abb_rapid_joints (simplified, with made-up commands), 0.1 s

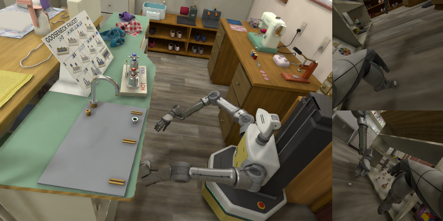R joints 59 66 -87 86 21 31 52, 697 -209 252, 27 55 -79, 35 70 62, 104, tips 9 -10 133, 25 112 135, 6 113 135, -11 113 131. L joints 87 29 -144 62 34 39 78, 683 88 93, -25 -10 -96, -38 93 0, 15, tips 15 -28 134, 17 -71 135, 7 -47 79, -11 -44 70. Torso joints 36. Base. Camera 515 936 1479, 11 -75 -66, -96 -25 12
T_ROB_R: MoveAbsJ [58.7,65.5,-86.9,86.5,20.8,31.3,52.0], v10, fine, tool0;
T_ROB_R: g_MoveTo 103.7;
T_ROB_R: Set_thumb [8.8,-10.0,133.1];
T_ROB_R: Set_index [24.9,112.3,134.9];
T_ROB_R: Set_middle [6.5,112.7,135.3];
T_ROB_R: Set_ring [-11.4,113.2,131.3];
T_ROB_L: MoveAbsJ [87.0,28.6,-144.2,62.4,33.9,39.4,78.2], v10, fine, tool0;
T_ROB_L: g_MoveTo 14.8;
T_ROB_L: Set_thumb [14.9,-27.9,133.9];
T_ROB_L: Set_index [16.6,-71.1,134.9];
T_ROB_L: Set_middle [6.9,-46.7,79.0];
T_ROB_L: Set_ring [-10.7,-43.5,70.2];
Set_torso [36.1];
Set_base [0.0,0.0,0.0];

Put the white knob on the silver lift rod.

T_ROB_R: MoveAbsJ [58.7,65.6,-86.9,86.5,20.8,31.3,52.1], v10, fine, tool0;
T_ROB_R: Set_thumb [8.8,-9.9,133.1];
T_ROB_R: Set_index [24.9,112.2,134.9];
T_ROB_R: Set_middle [6.5,112.7,135.4];
T_ROB_R: Set_ring [-11.4,113.0,131.4];
T_ROB_L: MoveAbsJ [81.2,26.4,-141.5,53.4,29.5,42.4,80.8], v400, fine, tool0;
T_ROB_L: g_MoveTo 17.3;
T_ROB_L: Set_thumb [14.4,-27.2,134.0];
T_ROB_L: Set_index [15.6,-74.2,135.2];
T_ROB_L: Set_middle [6.8,-46.8,81.0];
T_ROB_L: Set_ring [-10.7,-42.8,71.0];
Set_base [0.1,-0.1,0.0];
